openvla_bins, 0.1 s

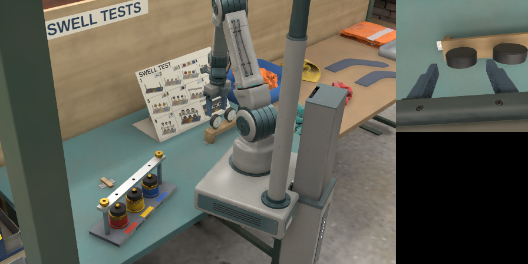R 74 -89 2029, -2 85 52, 73 -35 59, 71. Base. Camera 1967, 2 -85 -53

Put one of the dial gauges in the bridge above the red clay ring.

128 133 132 128 128 128 163 128 128 128
